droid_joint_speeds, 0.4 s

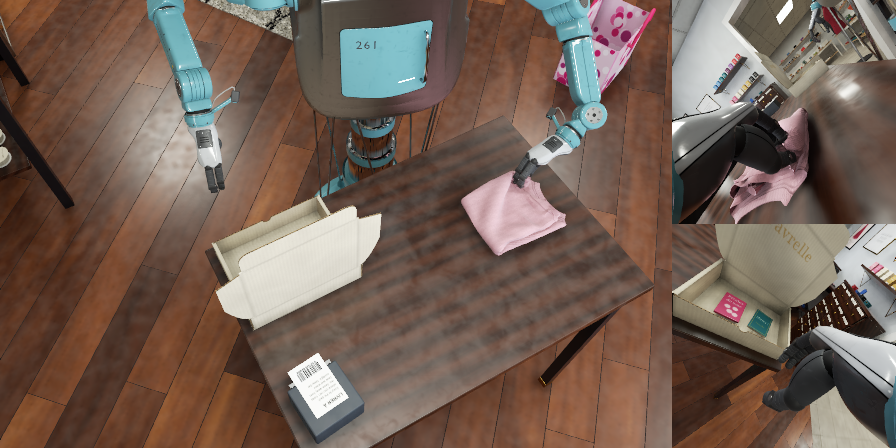R joints -66 47 36 137 38 -41 22, 232 -409 146, -1 0 -100, 100 1 -1, 50, tips 15 14 124, 21 79 125, 4 80 125. L joints -24 48 -3 82 133 -56 -116, 273 340 29, 25 -41 -88, -46 75 -48, 3, tips 14 -39 123, 22 -57 125, 4 -57 125. Torso joints 416. Base. Camera 1120 -214 1334, -51 5 -86, 13 99 -2

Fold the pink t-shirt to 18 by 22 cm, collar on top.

[0.00, 0.00, 0.00, 0.00, 0.00, 0.00, 0.00, 0.47, 0.000, 0.000, 0.000, 0.000, 0.000, 0.000, 0.000, 0.000, 0.000, 0.00, 0.00, 0.00, 0.00, 0.00, 0.00, 0.00, 0.81, 0.003, 0.015, -0.002, 0.000, -0.013, 0.001, -0.001, -0.009, -0.001, 0.000, 0.000, 0.000, 0.000]
